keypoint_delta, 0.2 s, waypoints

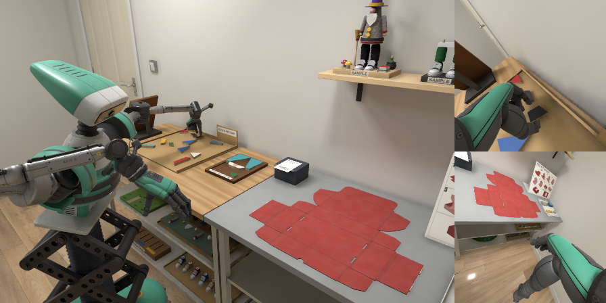R -185 499 757, 0 100 0, 100 0 -5, 96, tips 15 -12 123, 21 106 124, 4 106 125, -13 107 122, -28 104 102. L -200 671 1890, 17 98 11, 50 1 -87, 23, tips 15 -20 124, 15 -74 126, 6 -43 74, -10 -40 66, -21 -39 59. Base. Camera 725, -1 39 92, 100 3 0

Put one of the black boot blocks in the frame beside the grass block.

R500500500 L498501503498501507499501498t500499500i500501500m500500500r500500500l500500500 B500500500
